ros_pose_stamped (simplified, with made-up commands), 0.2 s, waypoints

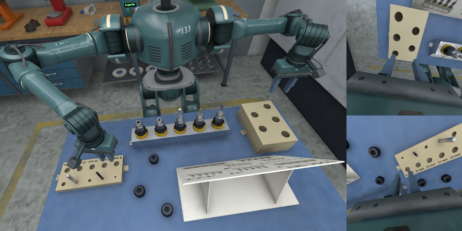R 456 -276 140, 0 0 -100, -20 -98 0, 22. L 316 397 237, 0 0 -100, -8 -100 0, 46. Base. Camera 760 -64 690, -64 6 -77, 13 99 -3
right_pose: {position: {x: 0.4562, y: -0.2758, z: 0.1399}, orientation: {x: 0.995, y: -0.098, z: 0.001, w: 0.002}}
right_gripper: {position: 0.0222}
left_pose: {position: {x: 0.3157, y: 0.3973, z: 0.2374}, orientation: {x: 0.999, y: -0.039, z: -0.001, w: 0.000}}
left_gripper: {position: 0.0457}
base: {forward: 0.0000, left: 0.0000, turn_left: 0.000}

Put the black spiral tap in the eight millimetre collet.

right_pose: {position: {x: 0.4736, y: -0.3125, z: 0.1169}, orientation: {x: 0.997, y: -0.077, z: 0.001, w: 0.002}}
left_pose: {position: {x: 0.3155, y: 0.3976, z: 0.2374}, orientation: {x: 0.999, y: -0.039, z: -0.002, w: 0.000}}
base: {forward: -0.0002, left: -0.0002, turn_left: 0.000}
